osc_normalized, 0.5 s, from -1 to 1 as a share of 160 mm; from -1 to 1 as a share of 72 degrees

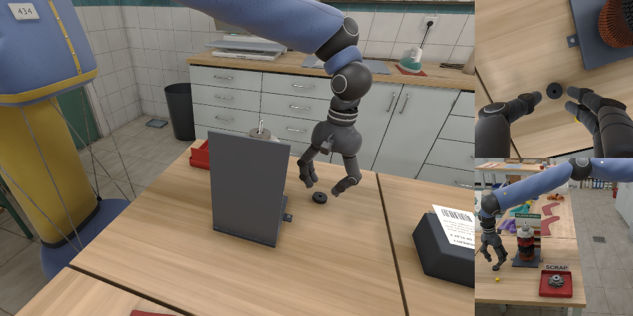R 1066 -188 61, 0 0 -100, -89 46 0, 43, tips 0 -33 176, 15 32 178, -15 32 178. Camera 951 -726 460, -18 82 -54, 98 22 1

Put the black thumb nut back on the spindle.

[0.007, 0.005, -0.134, 0.000, 0.000, 0.000, 0.44, 0.000, 0.000, 0.000, 0.000, 0.000, 0.000, 0.000, 0.000, 0.000]
